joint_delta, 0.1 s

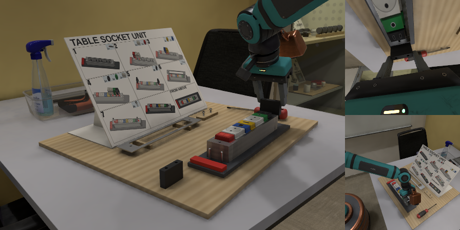R joints 4 9 103 -24 56 68, 773 -128 99, 20 -36 -91, 87 50 0, 54. Camera 61 414 335, 90 -32 -30, -35 -94 -3

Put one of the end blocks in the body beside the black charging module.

R500500502501496501490
